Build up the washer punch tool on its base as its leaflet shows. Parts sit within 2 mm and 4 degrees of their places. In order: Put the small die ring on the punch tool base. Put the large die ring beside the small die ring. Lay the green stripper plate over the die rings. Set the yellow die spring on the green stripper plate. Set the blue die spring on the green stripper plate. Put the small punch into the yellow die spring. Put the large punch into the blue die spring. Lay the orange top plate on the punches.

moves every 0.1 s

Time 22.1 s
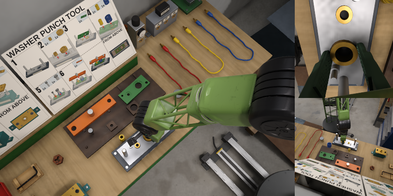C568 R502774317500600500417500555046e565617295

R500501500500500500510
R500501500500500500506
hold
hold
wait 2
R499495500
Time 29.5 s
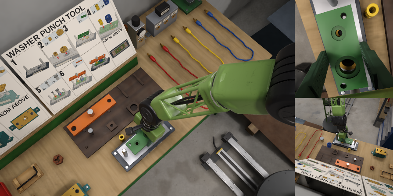C568 R496765312481597483434500575056e571610298

hold
R500498500
hold
R500499500500501500500
R500501500
R500501500
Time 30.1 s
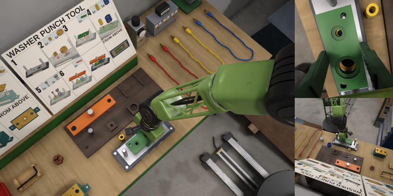C568 R496766312481597483435500576056e571610298

R501501500
R501502500
R500503501
R500504500
R500505500
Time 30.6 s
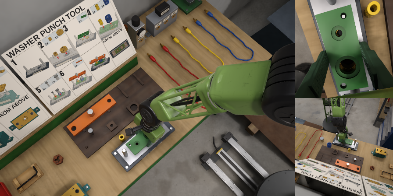C568 R496768312481597483435500576056e570612299

R500504500
R500502500
R500501500
R500501500
hold
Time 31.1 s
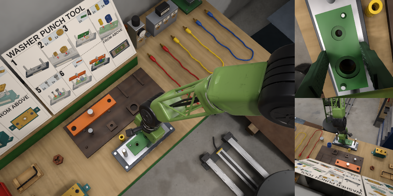C568 R496770312481597483435500576056e569613299

hold
R500501500501500500510
R500501500501500500505
hold
hold
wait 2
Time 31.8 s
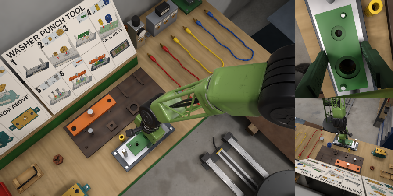C568 R496770312481597484435499576061e569613299

R500495500
R499489500499501500500
R493481500498504501500
R485478501498507503500
R478480501497511505500
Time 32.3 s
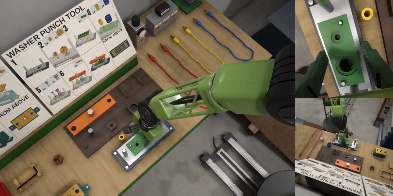C568 R493763312478596483439500579061e572609298

R474484502496513506473
R473488503496514506500
R474492503496515507500
R473497503497515508500
R473503503497514508500
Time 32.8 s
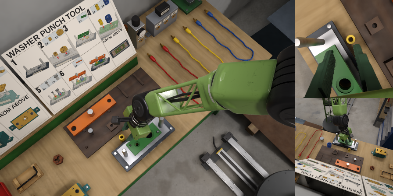C568 R479757314462591485463500593034e571610297

R478510503498512507500
R485516503499511505500
R492517502499508504500
R496514501499505503500
R499510501
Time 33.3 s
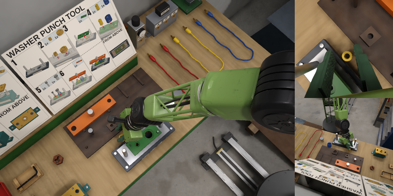C568 R471764315452587490480500598034e567616298

R500508500500501501500
hold
R500501500
hold
hold
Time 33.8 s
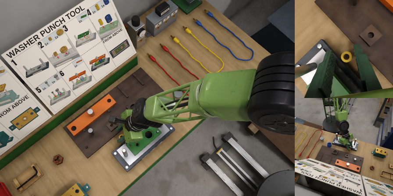C568 R471767315451586490481500598034e566618298

R500503500500500500495
R500506500
R500511500
R500512500501500500500
R500513500
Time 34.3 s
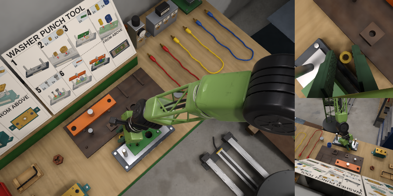C568 R471771315451587490481500598029e564621298

R500512499
R500509500
R500506500
R500503500
hold
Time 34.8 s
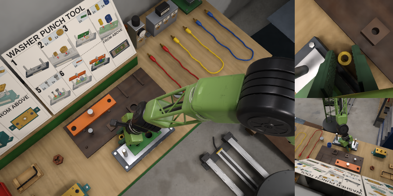C568 R471775315451587491480499598029e562624299

R500500500
R500500500500500500471
hold
hold
hold
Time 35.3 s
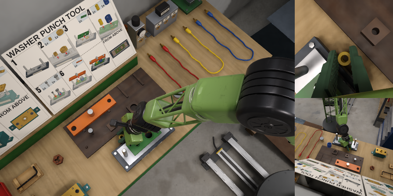C568 R471775315451587491480499598021e562624299

hold
hold
R500495500
R501488500
R502476499500499500500
R504467498500498500500
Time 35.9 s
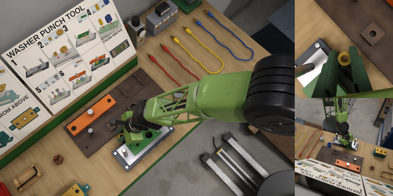C568 R472768314451587490480499598021e565620298

R511463494499496499500
R519464489499495500500
R527477485500495500500
R531492483500495500500
R524506486
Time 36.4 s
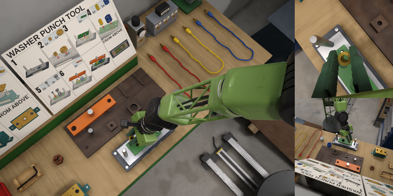C568 R484756307452586486471499596021e574605295

R516513491499498499500
R508514495
R502510499500500500500
R500505500
hold
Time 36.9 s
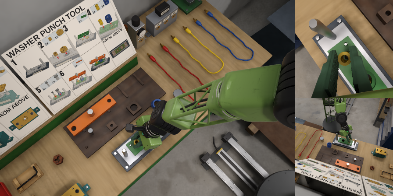C568 R487761306452587485471500596021e573606295

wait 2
R500501500
R500503500
R500504500
R500504500
R500503500
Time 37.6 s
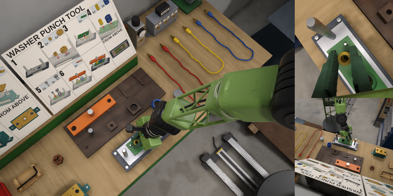C568 R487762306452587485471500596021e572607295

R500503500
hold
hold
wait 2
R500501500500500500510
R500501500500500500506
